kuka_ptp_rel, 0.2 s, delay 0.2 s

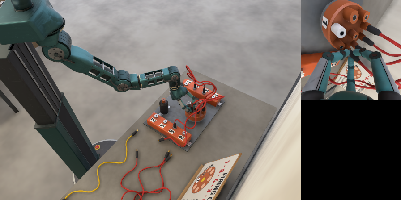R joints -7 34 61 -2 -89 52, 646 -16 138, 52 -48 -71, 48 -52 71, 13, tips 0 -12 153, 14 8 151, -13 8 152. Torso joints 814. Base. Camera 455 -794 1180, -2 64 -77, 100 -6 -8

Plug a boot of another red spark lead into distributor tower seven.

PTP_REL {A1 0.08, A2 0.00, A3 1.06, A4 -0.22, A5 -1.31, A6 -0.89}
GRIP(13.7)
SET_thumb({thumb_x 0.0, thumb_y -1.0, thumb_z 0.0})
SET_index({index_x 6.1, index_y 2.6, index_z 2.5})
SET_middle({middle_x -6.6, middle_y 3.6, middle_z 2.6})
